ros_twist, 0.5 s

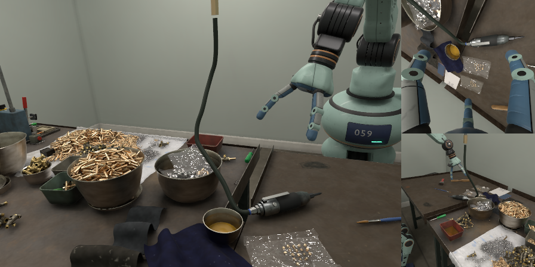R 561 -240 241, 32 -30 -90, 7 95 -29, 142, tips 0 -82 146, 71 41 147, -71 41 147. Camera 1187 -200 459, -85 -39 -35, -39 92 -6

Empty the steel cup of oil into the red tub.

finished: true
